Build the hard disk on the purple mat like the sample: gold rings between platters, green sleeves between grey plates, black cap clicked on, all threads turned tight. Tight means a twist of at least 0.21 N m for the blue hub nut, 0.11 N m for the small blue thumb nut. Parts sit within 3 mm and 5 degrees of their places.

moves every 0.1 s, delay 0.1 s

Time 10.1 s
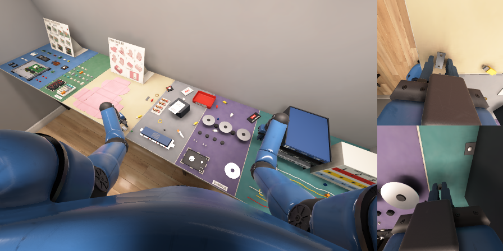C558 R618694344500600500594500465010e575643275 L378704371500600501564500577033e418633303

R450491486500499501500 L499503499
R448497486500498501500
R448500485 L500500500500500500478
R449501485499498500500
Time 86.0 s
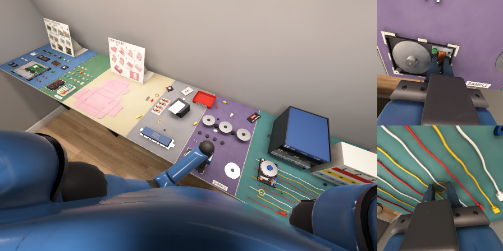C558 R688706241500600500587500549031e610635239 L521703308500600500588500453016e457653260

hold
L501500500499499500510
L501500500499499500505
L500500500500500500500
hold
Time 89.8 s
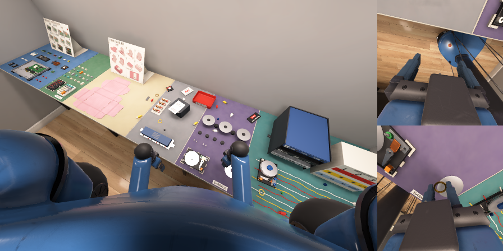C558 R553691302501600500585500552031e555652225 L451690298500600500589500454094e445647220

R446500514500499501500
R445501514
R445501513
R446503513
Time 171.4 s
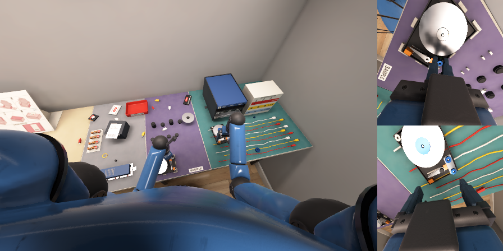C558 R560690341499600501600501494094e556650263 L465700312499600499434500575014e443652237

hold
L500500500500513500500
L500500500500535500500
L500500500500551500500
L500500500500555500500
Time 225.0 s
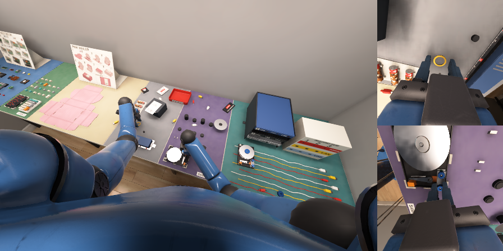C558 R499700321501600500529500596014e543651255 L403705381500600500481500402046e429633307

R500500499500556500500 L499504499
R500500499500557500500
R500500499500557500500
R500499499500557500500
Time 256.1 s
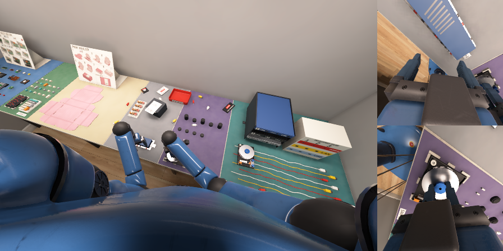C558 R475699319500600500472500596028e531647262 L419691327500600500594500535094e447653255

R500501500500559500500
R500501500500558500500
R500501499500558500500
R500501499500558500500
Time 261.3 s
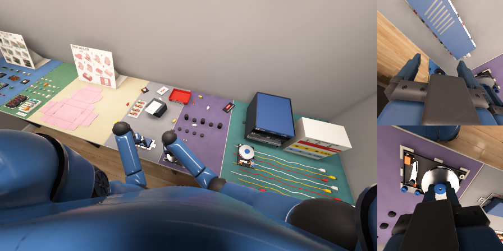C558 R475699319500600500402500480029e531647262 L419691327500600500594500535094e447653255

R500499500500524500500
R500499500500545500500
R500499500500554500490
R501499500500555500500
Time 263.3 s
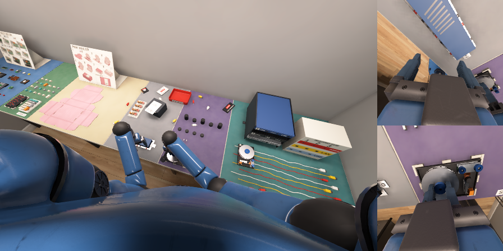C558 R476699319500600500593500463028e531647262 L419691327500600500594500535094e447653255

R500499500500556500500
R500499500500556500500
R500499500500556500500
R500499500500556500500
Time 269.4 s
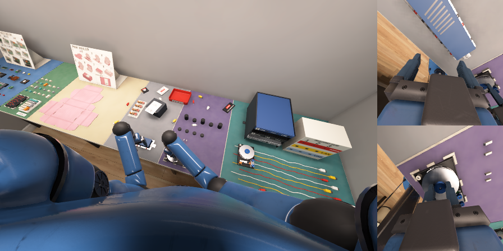C558 R476699319500600499568500573028e531647262 L419691327500600500594500535094e447653255

R500499499500557500500
R500499500500557500500
R500499500500557499500
R500499500500557499500
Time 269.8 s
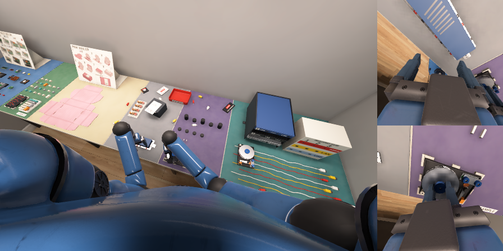C558 R475699319500600500600500496028e531647262 L419691327500600500594500535094e447653255

R500499500500556500500
R500499500500557500500
R500499500500557500500
R500499500500557500500
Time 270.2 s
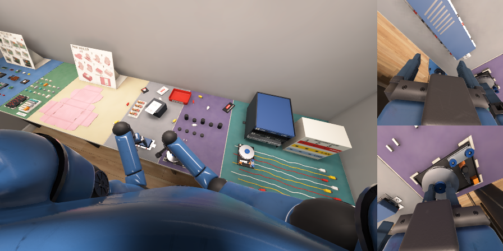C558 R476699319499600500563500422028e531647262 L419691327500600500594500535094e447653255

R500499500500557500500
R500499500500556500500
R500499500500556500500
R500499500500557500500
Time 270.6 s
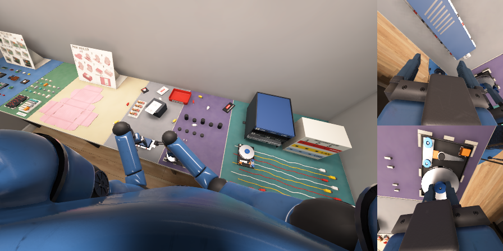C558 R476699319499600500493500400028e531647262 L419691327500600500594500535094e447653255

R500499500500544500510
R500499500500521500507
R500499500500506500500
hold
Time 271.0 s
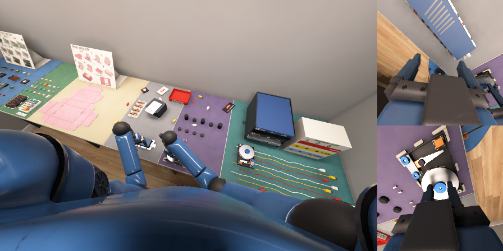C558 R476699319500600501445500417038e531647262 L419691327500600500594500535094e447653255

R500500500500487500500
R500500500500464500500
R500499499500448500500
R500499499500444500500
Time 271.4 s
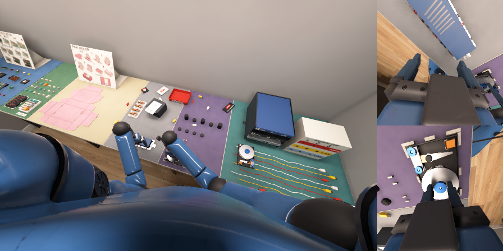C558 R475699319499600500477500403035e531647262 L419691327500600500594500535094e447653255

R500500500500443500500
R500500500500443500500
R500500500500444500500
R500500500500444500500
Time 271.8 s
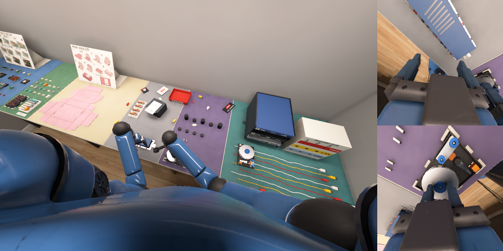C558 R475699319499600500558500419035e531647262 L419691327500600500594500535094e447653255

R500500500500443500500
R500500500500443500500
R500500500500443500500
R500499499500443500500
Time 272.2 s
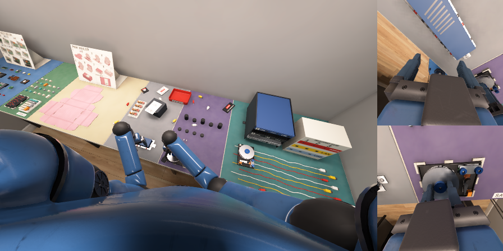C558 R475699319499600500600501502035e531647262 L419691327500600500594500535094e447653255

R501499499500444499500
R501500500500444499500
R500500500500443500500
R500500500500443500500
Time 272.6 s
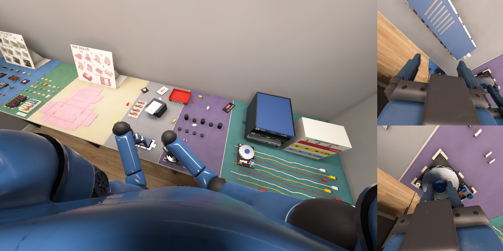C558 R476698319500600500564500577035e531647262 L419691327500600500594500535094e447653255

R500500500500443500500
R500500500500443500500
R500500500500444500500
R500500500500444500500
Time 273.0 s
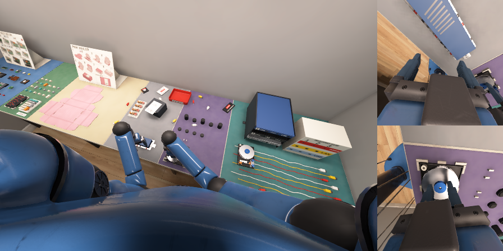C558 R476699319501600500494500600035e531647262 L419691327500600500594500535094e447653255

R500499500500443500500
R500499500500443500500
R500500500500456500486
R500500499500479500500
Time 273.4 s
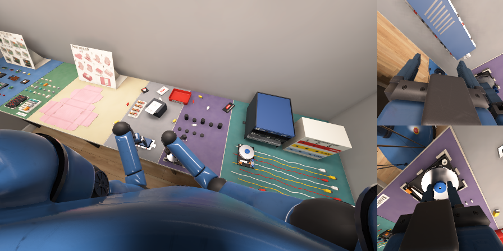C558 R475699319500600500419500559035e531647262 L419691327500600500594500535094e447653255

hold
hold
R500500500500500500500
hold
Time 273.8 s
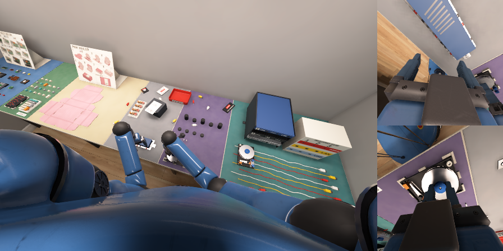C558 R475699319500600500416500555029e531647262 L419691327500600500594500535094e447653255

hold
hold
R500500500500500500490
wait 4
R500501500
R500502500
hold
hold
R500502500500524500500
R500502500500549500500
R500502500500558500500
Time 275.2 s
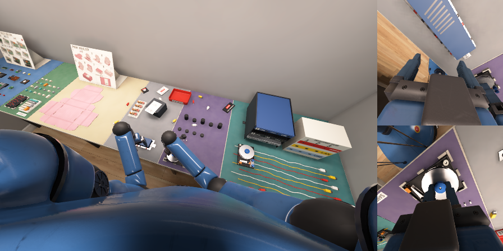C558 R475699319500600500432500573028e531647262 L419691327500600500594500535094e447653255

R501502500500559500500
R501502500500559500500
R501502500500559500500
R501502500500559500500
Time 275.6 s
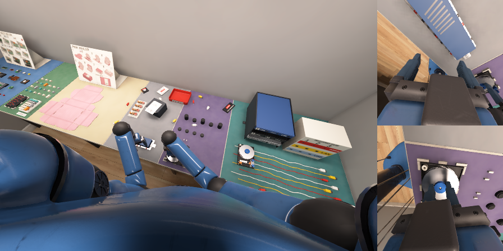C558 R475699319500600500513500599028e531647262 L419691327500600500594500535094e447653255

R500502500500559500500
R500501499500559500500
R500501499500559500500
R500501499500558500500
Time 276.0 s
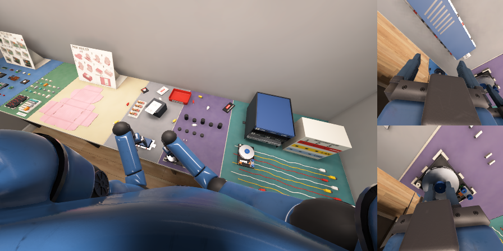C558 R475699319500600500585500553028e531647262 L419691327500600500594500535094e446653255

R500501499500558500500
R500501499500558500500
R500501499500558500500
R500501499500558500500
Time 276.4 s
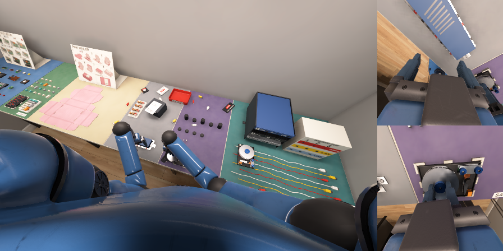C558 R475699319500600500595500469028e531647262 L419691327500600500594500535094e446653255

R500501499500558500500
R500501499500558500500
R499501499500559500500
R499501500500559500500
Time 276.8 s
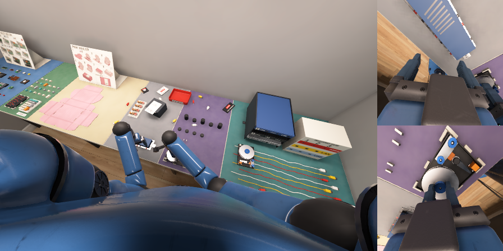C558 R476699319500600500537500407028e531647262 L419691327500600500594500535094e447653255

R499501500500554500500
R499501500500534500500
R499501500500513500500
hold
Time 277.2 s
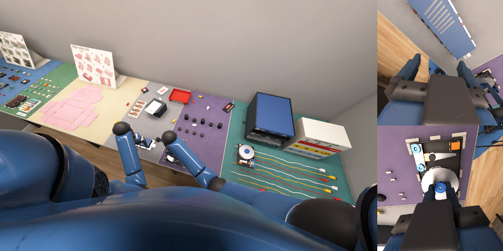C558 R475699319500600500476500403029e531647262 L419691327500600500594500535094e446653255

hold
R499501500500501501510
R499501500500501501507
hold
R499501500500501500500
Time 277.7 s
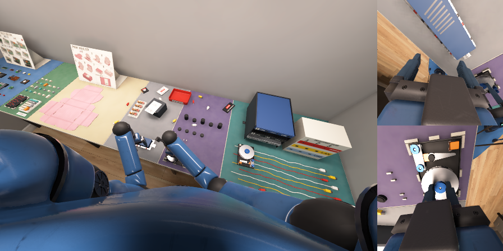C558 R475699319500600500475500403029e531647262 L418691327500600500594500535094e446653255

hold
R500500500
R501498500
R503489499
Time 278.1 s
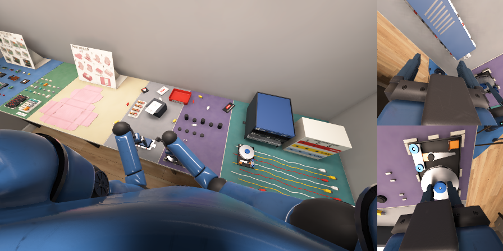C558 R476699319500600500475500403036e531647262 L419691327500600500594500535094e447653255

R506481498500498500500
R515481496500492500500
R525485493500486500540
R531491491500483500540
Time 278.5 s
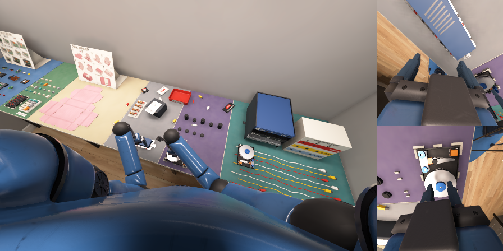C558 R480692318500600500483500402036e533648260 L419691327500600500594500535094e447653255

R533495491500481500540
R534498491500481500540
R534499491500482500540
R534500491500482499527
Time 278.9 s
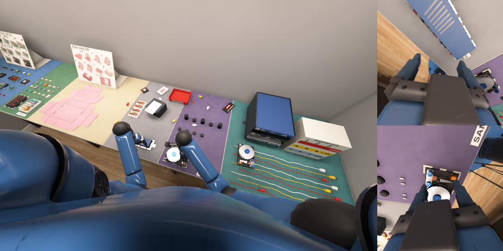C558 R497690313499600500514500401081e544652251 L419691327500600500594500535094e446653255

R534500491500482499500
R534500491500482500500
R534500491500482500500
R534500490500482499500
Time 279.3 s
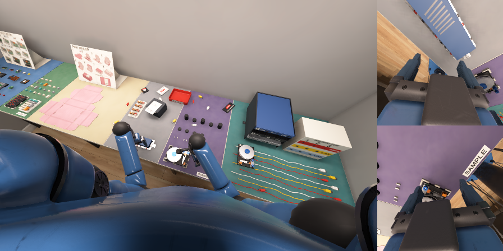C558 R510690310499600500537501407094e550653245 L419691327500600500594500535094e447653255

R532500491500482499500
R526500493500485499500
R519500495500490499500
R510500497500495500500
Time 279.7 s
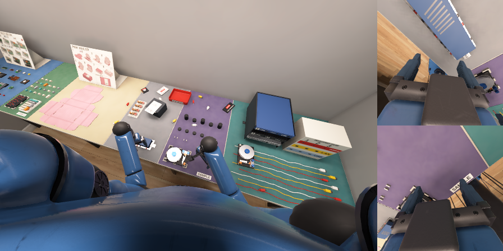C558 R522690306500600500558500419094e555653237 L419691327500600500594500535094e446653255

R503500499499498500500
R500500500
hold
hold
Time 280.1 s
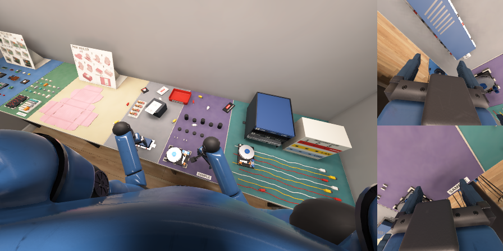C558 R524690306499600499561500421094e555653236 L419691327500600500594500535094e447653255

hold
hold
hold
hold
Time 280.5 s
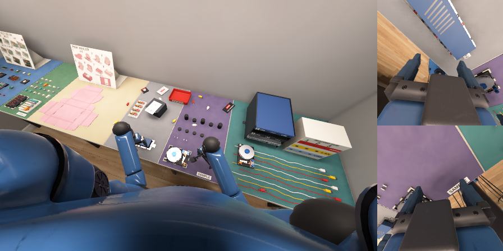C558 R524690306500600499561500421094e555653236 L419691327500600500594500535094e447653255

hold
hold
hold
hold
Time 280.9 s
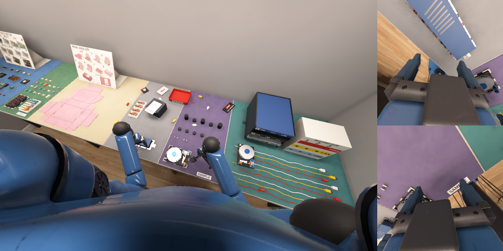C558 R524690306500600499561500421094e555653236 L419691327500600500594500535094e447653255

done
